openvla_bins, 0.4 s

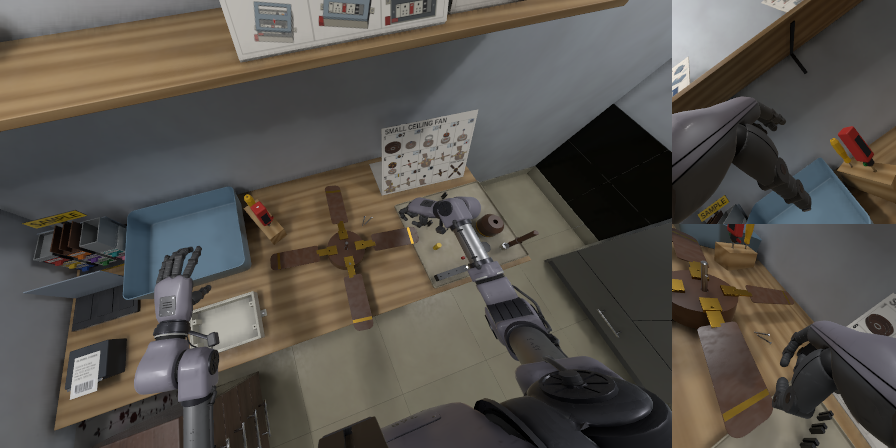R 287 -10 877, -8 47 88, -75 -61 26, 7, tips 16 31 109, 22 62 110, 5 44 74, -11 40 66, -27 38 60. L -355 121 588, -10 -35 93, 10 93 36, 96, tips 15 12 123, 26 -105 124, 5 -106 125, -16 -106 122, -40 -102 103. Base. Head -18 66. Camera 915, 0 -41 -91

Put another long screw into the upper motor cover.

64 101 149 124 146 175 16 128 128 128 128 128 128 128 128 128 128 128 128 128 128 128 128 128 128 128 128 128 255 128 128 128 128 128 128 128 128 128 128 128 128 128 128 128 128 128 128 128 128
